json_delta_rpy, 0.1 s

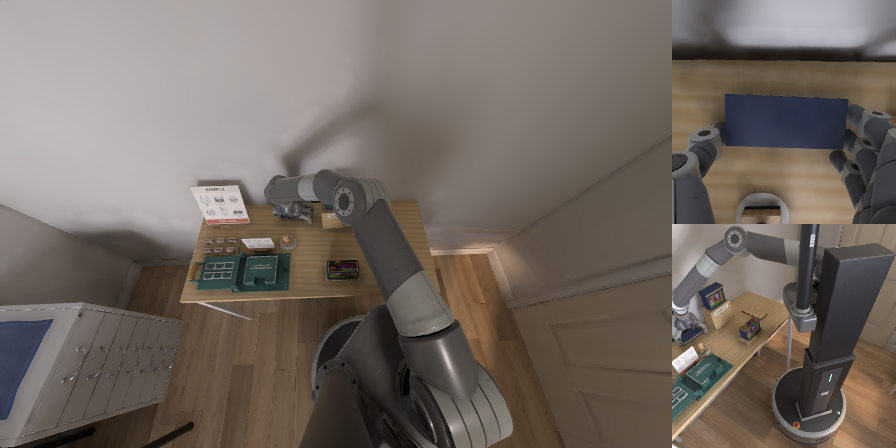R 284 701 37, 18 13 -97, 64 -77 2, 125, tips 0 -73 177, 30 75 179, 0 75 178, -30 69 179. Base. Head 40 61. Camera -10 200 938, 37 31 -87, 64 -77 0

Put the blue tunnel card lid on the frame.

{"arm": {"position": {"x": 0.7, "y": -0.2, "z": 19.2}, "grip": 0.72, "thumb": {"thumb_x": 0.0, "thumb_y": 1.7, "thumb_z": 0.0}, "middle": {"middle_x": 0.0, "middle_y": -1.2, "middle_z": -0.1}}}
